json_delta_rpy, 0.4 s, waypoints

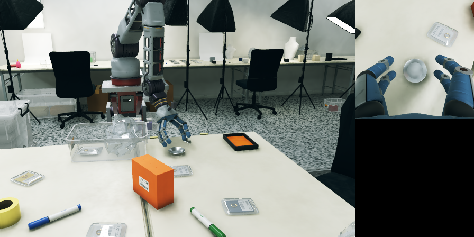R 758 183 65, 54 31 -79, 50 -87 0, 88, tips 18 -52 147, 18 52 147, -18 52 147, -18 -52 147. Camera 1871 -37 512, -94 19 -30, 20 98 0

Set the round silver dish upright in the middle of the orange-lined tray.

{"arm": {"position": {"x": 6.9, "y": 4.6, "z": -20.8}, "grip": 0.65, "thumb": {"thumb_x": 0.0, "thumb_y": 1.0, "thumb_z": 0.0}, "index": {"index_x": 0.0, "index_y": -1.0, "index_z": 0.0}, "middle": {"middle_x": 0.0, "middle_y": -1.0, "middle_z": 0.0}, "ring": {"ring_x": 0.0, "ring_y": 1.0, "ring_z": 0.0}}}
